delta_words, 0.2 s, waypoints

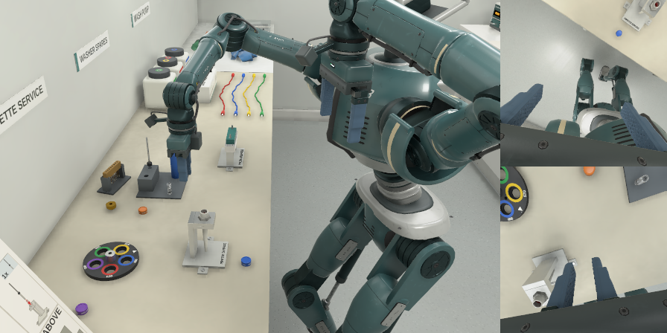R -159 582 987, 0 100 0, 14 0 99, 25. L 166 331 753, 0 100 1, -25 0 97, 110. Base. Camera 752, 1 49 87, 100 -1 0

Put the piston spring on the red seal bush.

R left 23 down 4 away 47 tipaway 0 L right 0 B500500500
